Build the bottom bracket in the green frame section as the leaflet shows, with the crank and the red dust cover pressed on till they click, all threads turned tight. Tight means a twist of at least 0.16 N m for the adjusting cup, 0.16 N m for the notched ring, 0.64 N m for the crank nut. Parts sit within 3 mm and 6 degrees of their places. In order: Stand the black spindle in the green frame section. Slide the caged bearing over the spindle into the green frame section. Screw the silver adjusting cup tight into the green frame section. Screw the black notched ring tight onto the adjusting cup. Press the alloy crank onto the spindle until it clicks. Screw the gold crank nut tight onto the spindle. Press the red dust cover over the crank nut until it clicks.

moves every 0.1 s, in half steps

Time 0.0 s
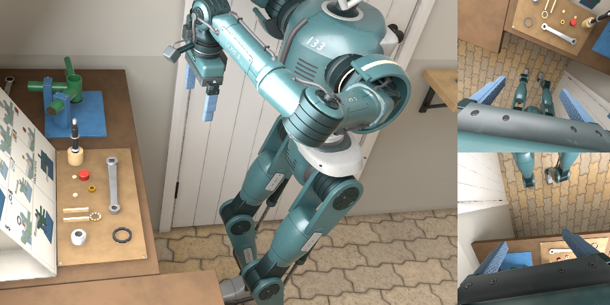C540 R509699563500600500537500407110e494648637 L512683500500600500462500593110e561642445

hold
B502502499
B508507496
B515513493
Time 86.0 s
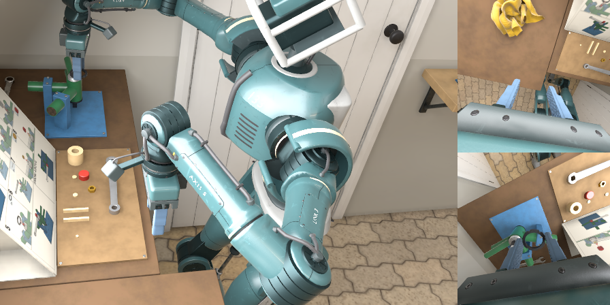C540 R430718569500600499510499401044e486679616 L498692420500600500476500597055e553664376

R459494588500464500500
R472510559501470501500
R484524532501476501500
R495538511
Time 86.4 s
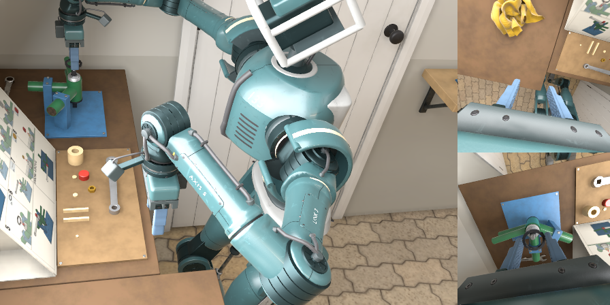C540 R425720580500600499530499405044e488679619 L498692420500600500476500597055e553664376

R500544503
R500530500
R500512500
hold
hold
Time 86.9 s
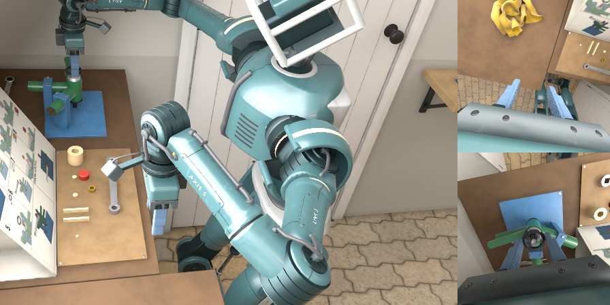C540 R425726580500600500530500405044e489681619 L498692420500600500476500597055e553664376

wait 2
R500502500
R500506500
R500510500501498499500
R500510500
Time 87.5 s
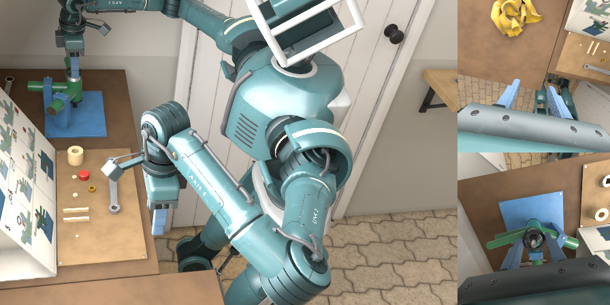C540 R425727580500600500531500405044e489681619 L498692420500600500476500597055e553664376

R500512500500500500500
R500512500
R500512500
R500510500
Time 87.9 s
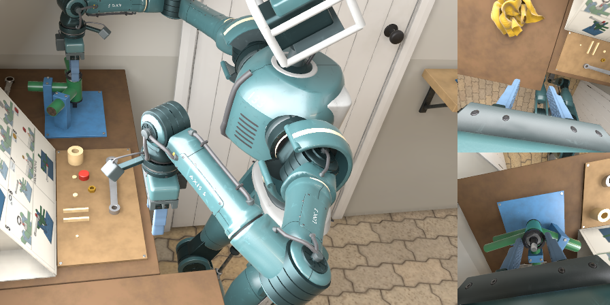C540 R425730580500600500531500405044e489682619 L498692420500600500476500597055e553664376

R500508500
R501508499
R500508500
hold
R500500500
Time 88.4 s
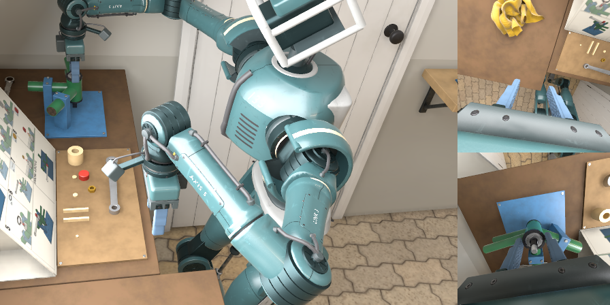C540 R425730580500600500531500405044e489682619 L498692420500600500476500597055e553664376

hold
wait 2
R499500499
hold
R500500497500514500500
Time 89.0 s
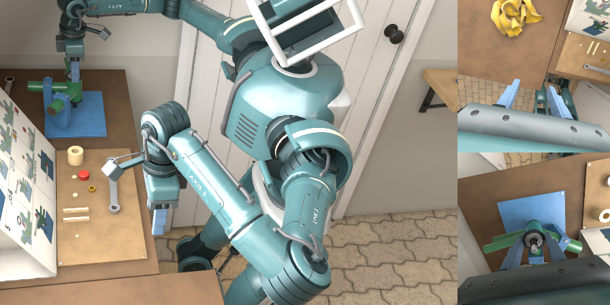C540 R425730580500600500530500405044e489682619 L498692420500600500476500597055e553664376

R500500497500558500500
R500502497500600500500
R500502497500618500500
R500502497500620500500
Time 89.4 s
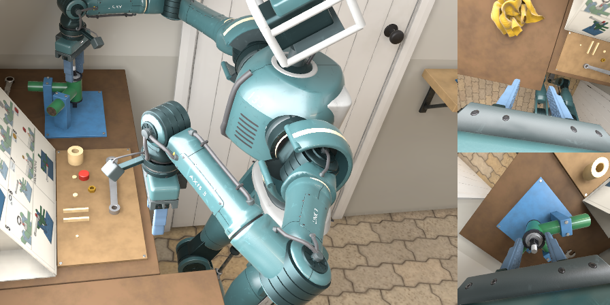C540 R425730580500600500460500408044e489683619 L498692420500600500476500597055e553664376

R499502499500620500500
R499502499500620500500
R499502499500620500500
R499502499500620500500e501498501
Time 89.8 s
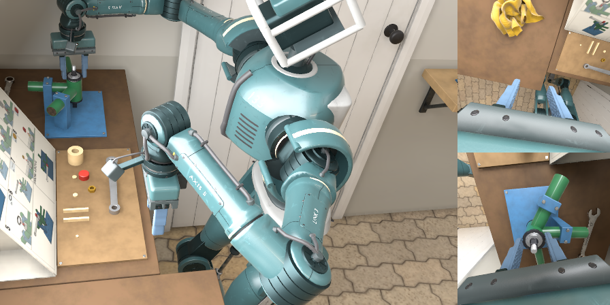C540 R425731580500600500404500472044e489684619 L498692420500600500476500597055e553664376

R500502500500620500500
R500502500501620499500
R500502500501620499500
R501502499500620500500
